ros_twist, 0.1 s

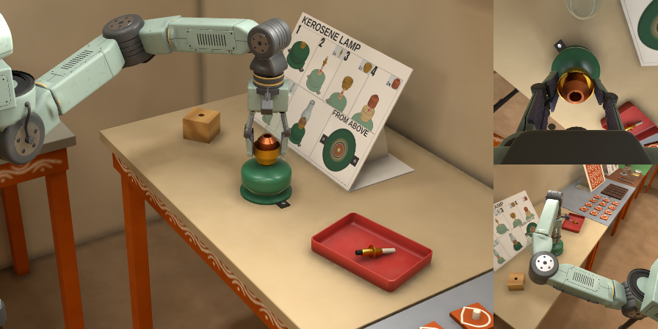R 724 -185 115, 0 0 -100, 81 -59 0, 58. Camera -151 -1477 959, 47 73 -50, 85 -53 1

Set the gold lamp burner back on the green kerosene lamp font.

twist: {linear: {x: 0.000, y: 0.000, z: 0.000}, angular: {x: 0.00, y: 0.00, z: -2.08}}
gripper: {position: 0.047}
